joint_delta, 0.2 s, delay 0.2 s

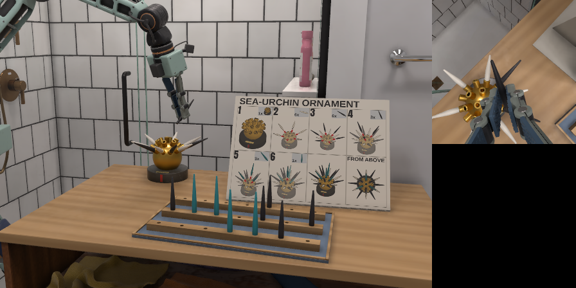R joints -15 34 -28 82 35 57 -67, 656 22 215, 26 20 -94, 68 -73 3, 11. Torso joints 374. Base. Camera 685 -1342 425, 5 97 -22, 100 -5 0

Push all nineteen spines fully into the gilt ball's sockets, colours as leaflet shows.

R417607487380462564616489 B500500500
